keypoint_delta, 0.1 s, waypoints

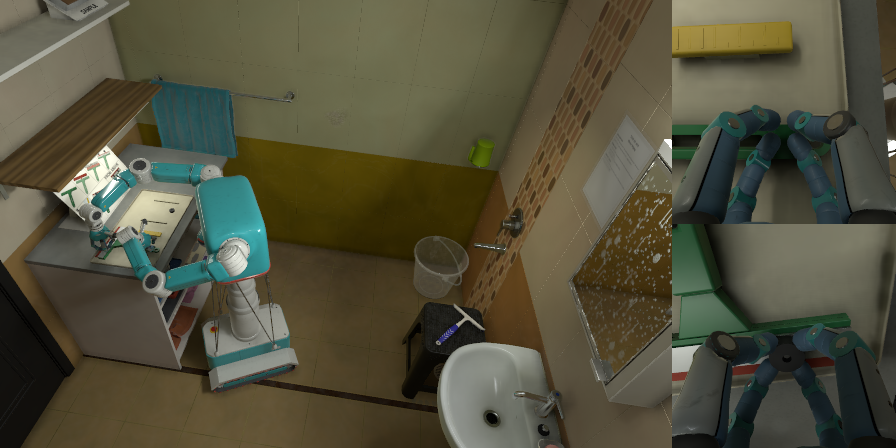R -972 1509 1382, 0 100 0, -88 0 -48, 20, tips 0 -15 122, 18 0 123, 0 18 123, -15 0 122. L -773 1504 1410, 8 82 57, 79 -40 46, 13, tips 0 13 123, 13 0 123, 0 -13 123, -13 0 123. Base. Camera 1541, 5 68 73, 100 -7 0

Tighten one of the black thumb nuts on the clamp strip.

R500499499490500487510500513t500514493i478500488m500477488r520500488 L500504500504498501497502496t500500500i500500500m500495502r492500503 B499500501
